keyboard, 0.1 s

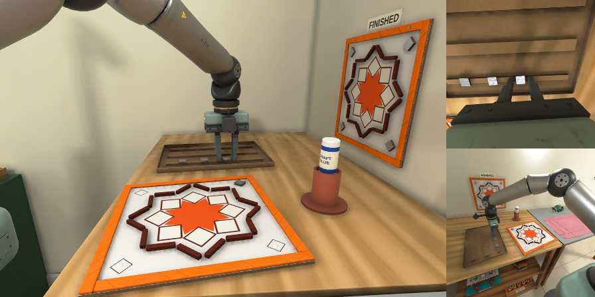R 7 220 658, 1 100 0, 98 -1 18, 31. Base. Camera 1024, 0 29 96, 100 1 0

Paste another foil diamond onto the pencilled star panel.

> x3
